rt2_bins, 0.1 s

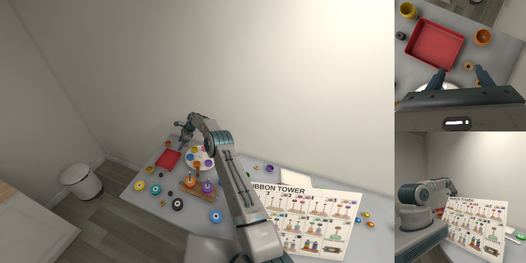R 684 370 72, -13 43 -89, 97 25 -2, 68. Base. Camera 8 162 780, 75 10 -65, 13 -99 0

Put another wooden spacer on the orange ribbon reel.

0 132 131 125 128 128 122 97 128 128 128
